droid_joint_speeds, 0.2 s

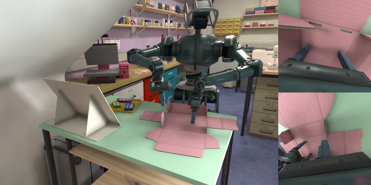R joints 84 33 -91 81 -87 77 -133, 530 -129 119, 0 19 -98, 1 -98 -19, 0. L joints 75 21 -99 90 77 -72 163, 440 31 15, 0 -8 -100, 100 2 0, 92. Torso joints 405. Base. Camera 1531 104 484, -90 -34 -28, -34 94 -2

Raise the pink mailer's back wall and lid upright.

[-0.04, -0.65, 0.08, -1.44, 0.12, 0.09, -0.81, 1.00, 0.00, 0.00, 0.00, 0.00, 0.00, 0.00, 0.00, 0.16, 0.000, 0.000, 0.000, 0.00]
